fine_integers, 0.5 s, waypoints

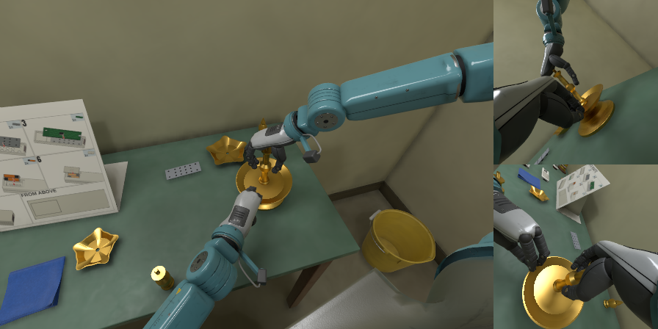R 466 -260 118, 0 -1 -100, 76 65 -1, 38, tips 15 20 124, 21 73 126, 4 73 125. L 412 -204 62, 45 -49 -74, -51 54 -67, 0, tips 14 -42 123, 21 -51 125, 4 -50 125. Base. Head -28 49. Camera 140 -36 573, 58 -31 -75, -46 -89 0
46632,-25990,11806,-13105,-28545,101,3773,1498,2032,12444,2080,7301,12554,403,7309,12533,41160,-20438,6199,-9936,25259,-9677,0,1380,-4239,12265,2088,-5074,12512,435,-5042,12495,0,0,0,-4831,8514

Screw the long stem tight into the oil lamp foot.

46563,-26047,11898,-3107,-31292,155,3802,1512,1979,12368,2076,7351,12484,400,7301,12536,41168,-20449,6155,-9943,25263,-9672,0,1572,-4449,12184,2043,-4692,12369,365,-4920,12422,-1,-1,0,-4826,8514
